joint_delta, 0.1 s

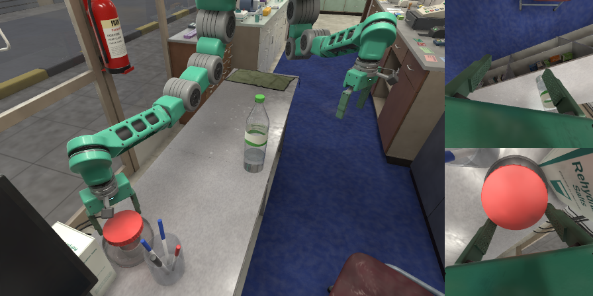R joints 60 37 30 33 137 124 73, 316 -790 130, 0 0 -100, 6 -100 0, 97. L joints -28 11 91 13 115 154 143, 476 -17 303, 0 0 -100, 0 -100 0, 104. Torso joints 286. Base. Camera 832 -786 729, -64 44 -63, 57 82 -1

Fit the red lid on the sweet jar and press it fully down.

R504494528501474538473507 L500501499500500500500500 B500500500
